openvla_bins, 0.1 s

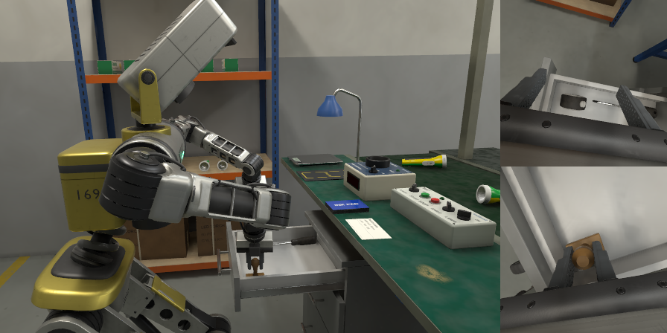R 17 315 1150, 3 87 50, 100 -2 -3, 26. L -3 129 1375, -5 65 76, 99 -5 11, 101. Camera 1150, -2 -97 -25

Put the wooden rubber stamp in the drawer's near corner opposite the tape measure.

128 128 128 128 128 128 0 128 128 128 128 128 128 235
